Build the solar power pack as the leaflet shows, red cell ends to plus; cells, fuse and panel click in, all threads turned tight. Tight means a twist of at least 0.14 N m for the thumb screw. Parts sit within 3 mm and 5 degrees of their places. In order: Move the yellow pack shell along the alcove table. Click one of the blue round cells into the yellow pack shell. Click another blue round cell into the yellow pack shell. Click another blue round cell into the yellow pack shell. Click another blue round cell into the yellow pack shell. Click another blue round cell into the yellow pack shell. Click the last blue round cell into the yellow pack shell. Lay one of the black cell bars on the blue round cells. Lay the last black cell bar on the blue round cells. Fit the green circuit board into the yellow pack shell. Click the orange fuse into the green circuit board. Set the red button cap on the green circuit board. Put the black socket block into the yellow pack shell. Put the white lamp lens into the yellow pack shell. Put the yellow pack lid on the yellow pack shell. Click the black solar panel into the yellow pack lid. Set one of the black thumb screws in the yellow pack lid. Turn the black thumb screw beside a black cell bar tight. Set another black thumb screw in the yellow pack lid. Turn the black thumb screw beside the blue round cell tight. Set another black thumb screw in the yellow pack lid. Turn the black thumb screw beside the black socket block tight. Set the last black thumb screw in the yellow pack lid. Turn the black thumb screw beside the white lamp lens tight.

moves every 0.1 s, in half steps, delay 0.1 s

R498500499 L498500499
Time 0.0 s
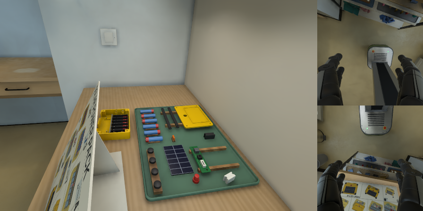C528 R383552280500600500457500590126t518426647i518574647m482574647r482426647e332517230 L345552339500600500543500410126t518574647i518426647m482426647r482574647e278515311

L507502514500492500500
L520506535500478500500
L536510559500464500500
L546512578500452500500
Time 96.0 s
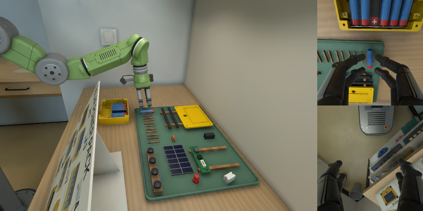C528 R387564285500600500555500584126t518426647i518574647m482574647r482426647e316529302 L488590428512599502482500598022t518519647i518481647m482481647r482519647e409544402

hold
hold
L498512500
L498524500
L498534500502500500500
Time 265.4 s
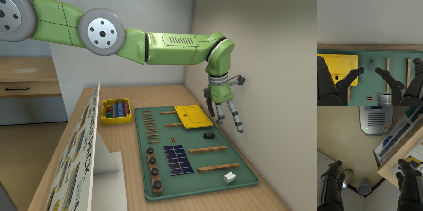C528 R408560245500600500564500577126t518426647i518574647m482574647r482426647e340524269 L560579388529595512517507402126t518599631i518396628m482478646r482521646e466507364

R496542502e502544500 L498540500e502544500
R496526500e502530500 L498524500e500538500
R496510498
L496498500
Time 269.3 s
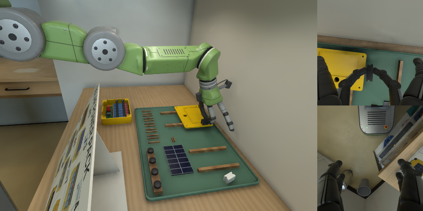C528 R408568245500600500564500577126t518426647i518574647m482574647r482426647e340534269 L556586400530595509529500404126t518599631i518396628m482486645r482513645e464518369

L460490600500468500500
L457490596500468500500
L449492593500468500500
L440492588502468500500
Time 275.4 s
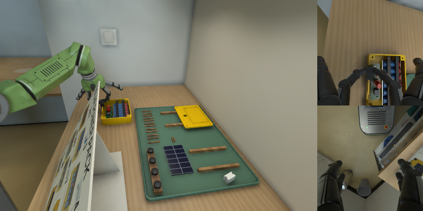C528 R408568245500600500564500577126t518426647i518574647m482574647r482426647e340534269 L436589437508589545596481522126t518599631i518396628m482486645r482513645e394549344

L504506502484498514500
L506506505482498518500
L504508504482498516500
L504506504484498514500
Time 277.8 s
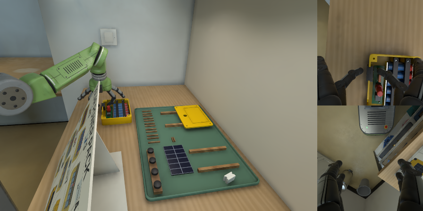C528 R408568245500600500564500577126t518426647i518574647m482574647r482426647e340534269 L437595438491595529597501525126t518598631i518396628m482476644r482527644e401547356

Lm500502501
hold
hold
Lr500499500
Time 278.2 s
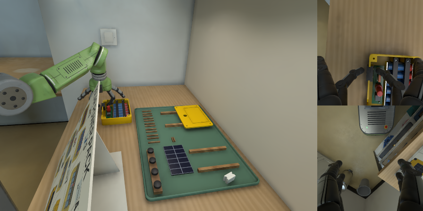C528 R408568245500600500564500577126t518426647i518574647m482574647r482426647e340534269 L437595438491595529597501525126t518598631i518396628m482478646r482522646e401547356

hold
L500496498
L500484498
L502470500
L517462508500504500500
L536464516500508500500r500500501
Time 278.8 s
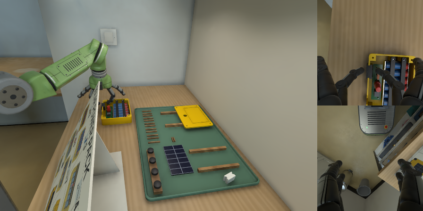C528 R408568245500600500564500577126t518426647i518574647m482574647r482426647e340533269 L437592438491595529597501525126t518598631i518396628m482478646r482521646e402546356

L565474528498514500500m500501501
L591488534498518500500
L603492534498520500500
L605492528498522498500
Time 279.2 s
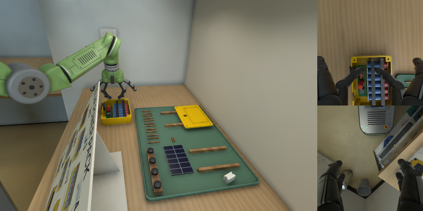C528 R408568245500600500564500577126t518426647i518574647m482574647r482426647e340534269 L450587444494596529599502517126t518598631i518396628m482479646r482522647e409543365

L606492520500522498500
L605492514500522498500
L606494506500522498500
L607494500498522496500
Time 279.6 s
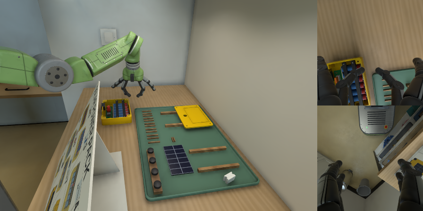C528 R408568245500600500564500577126t518426647i518574647m482574647r482426647e340534269 L476586449498596528600502499126t518598631i518396628m482479647r482522647e422538376

L607494494498520496500
L608494490500520498500
L607496482500522498500
L606496474500522498500
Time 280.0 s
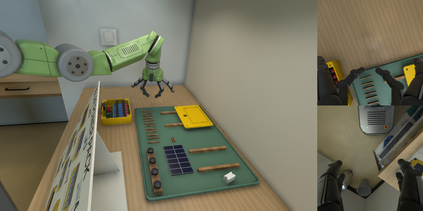C528 R408568245500600500564500577126t518426647i518574647m482574647r482426647e340534269 L499585448502596527599502484126t518598631i518396628m482479647r482522647e436532382

L602496467498522496500
L601494461498522496500
L598496453498520498500
L593496446498520498500
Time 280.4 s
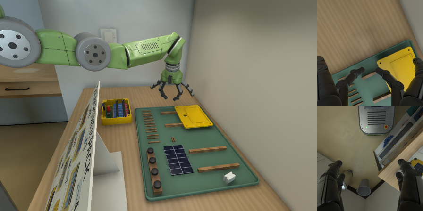C528 R408568245500600500564500577126t518426647i518574647m482574647r482426647e340534269 L522584440507596525595502469126t518598631i518396628m482479647r482522647e450524383

L586498437500522498500
L577498428500522498500
L564498415498522498500
L553498405498522498500
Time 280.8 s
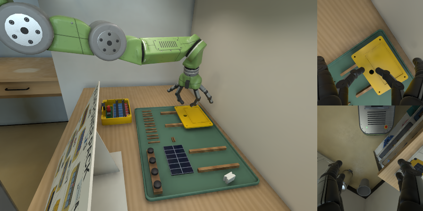C528 R408568245500600500564500577126t518426647i518574647m482574647r482426647e340534269 L538584429509597524590502457126t518598631i518396628m482479647r482522647e463515380

L544500400498520498500
L538500398498520500500
L534500397498522500500
L530500397498522500500
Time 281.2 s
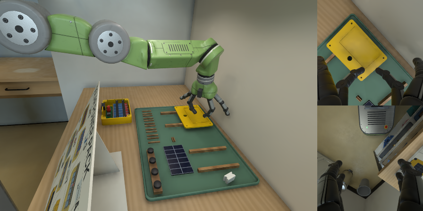C528 R408568245500600500564500577126t518426647i518574647m482574647r482426647e340534269 L550585405513597521581501442126t518598631i518396628m482479647r482522647e467514371

L526502394498520500500
L522500394498520500500
L518500393498522500500
L514502393498522500500
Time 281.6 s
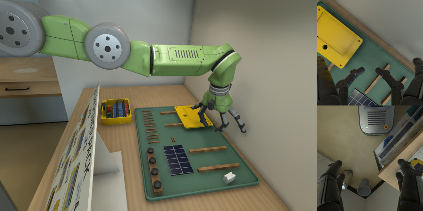C528 R408568245500600500564500577126t518426647i518574647m482574647r482426647e340534269 L556585383516597518572501430126t518598631i518396628m482479647r482522647e470514361

L510502392498520500500
L506502392498520502500
L502504392498522502500
L498504395498520500500
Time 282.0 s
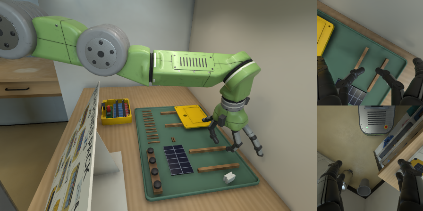C528 R408568245500600500564500577126t518426647i518574647m482574647r482426647e340534269 L558587360517597514560501420126t518598631i518396628m482479647r482522647e470515351

L494504411498516500500
L494500431498514500500
L495500455498510500500
L495500475
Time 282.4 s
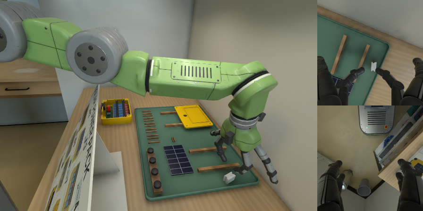C528 R408568245500600500564500577126t518426647i518574647m482574647r482426647e340533269 L558588342519598511550501413126t518598631i518396628m482479647r482522647e470516342

L495498489500502500500
hold
hold
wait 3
L496496502
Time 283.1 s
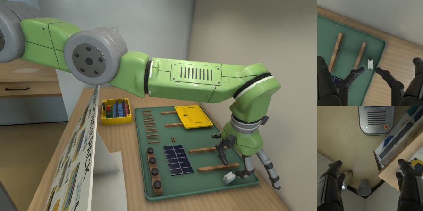C528 R408568245500600500564500577126t518426647i518574647m482574647r482426647e340533269 L558588340519598511549500413126t518598631i518396628m482479647r482522647e470516341

hold
L496496500
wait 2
Lt500484512m500503500r500496500
Lt500496504
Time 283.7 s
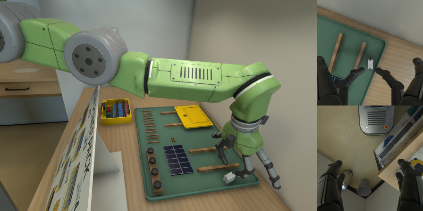C528 R408568245500600500564500577126t518426647i518574647m482574647r482426647e340533269 L558588340519598511549500413126t518598631i518396628m482479647r482521647e470516341

Lt500503497r500497500
Lt500510492
Lt500506495
Lt500501499
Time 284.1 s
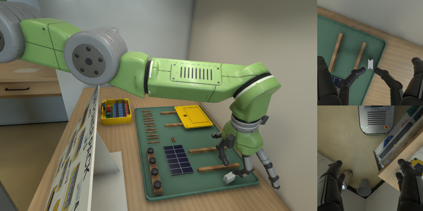C528 R408568245500600500564500577126t518426647i518574647m482574647r482426647e340533269 L558588340519598511549500413126t518597632i518396628m482482647r482518647e470516341

hold
Lt500500499
Lt500500499
hold
Lt500500501
hold
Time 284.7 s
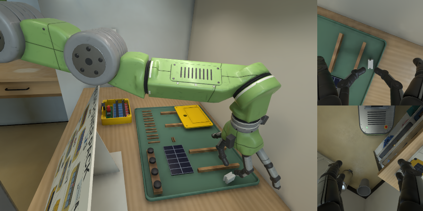C528 R408568245500600500564500577126t518426647i518574647m482574647r482426647e340533269 L558588340519598511549500413126t518598630i518396628m482482647r482518647e470516341

L496500500
L496510502
L496522502t500501499
L498530502t500502499
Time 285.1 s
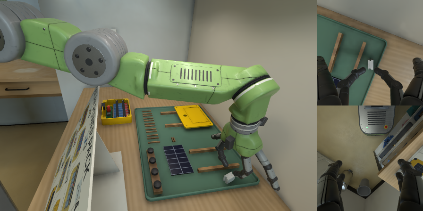C528 R408568245500600500564500577126t518426647i518574647m482574647r482426647e340533269 L558590340519598511549501413126t518599631i518396628m482482647r482518647e470516341

L498532502
L498526500t500500499
L496518500t500500499
L498506500t500499500
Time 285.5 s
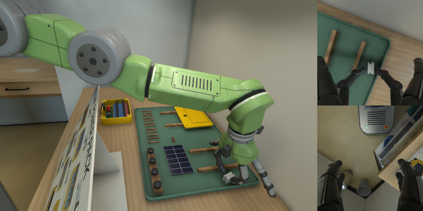C528 R408568245500600500564500577126t518426647i518574647m482574647r482426647e340534269 L558596341518598511549501413126t518600630i518396628m482482647r482518647e471516341

Lt500499501
hold
hold
Lt500482512m500508500r500492500
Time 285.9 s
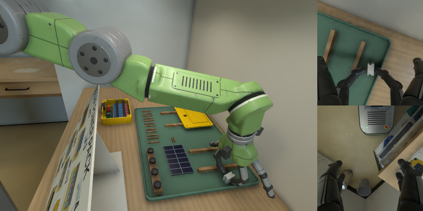C528 R408568245500600500564500577126t518426647i518574647m482574647r482426647e340533269 L558597341519598511549501413126t518599631i518396628m482482647r482518647e472515341

Lt500495504m500518494r500482494
Lt500505497m500518494r500482494
Lt500511493m500520491r500480491
Lt500508494m500520491r500480491
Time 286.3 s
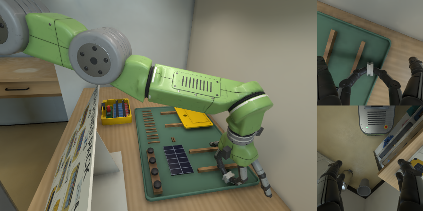C528 R408568245500600500564500577126t518426647i518574647m482574647r482426647e340533269 L558597340519598511549500413126t518596634i518396628m482486646r482514646e472515341

Lt500504497
hold
hold
hold
L496482500
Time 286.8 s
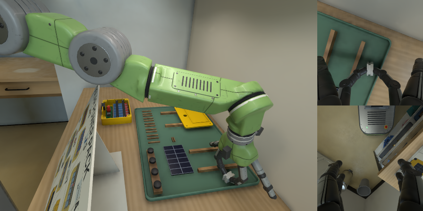C528 R408568245500600500564500577126t518426647i518574647m482574647r482426647e340533269 L558597340519598511549500413126t518602629i518396628m482487646r482513646e472515341

L496466502
L495456507
L496454520500496500500
L498462552498490500500
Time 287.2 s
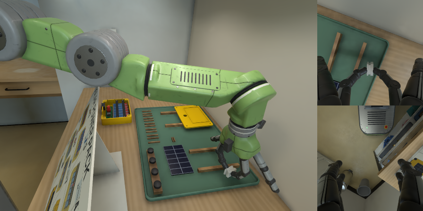C528 R408568245500600500564500577126t518426647i518574647m482574647r482426647e340533269 L558590342519598511549500413126t518602629i518396628m482487646r482513646e470516341

L498478586500484502500e510482539
L494488606500480502500e511484548
L494490610500480500500e506488549
L488490609500480498500e503494549
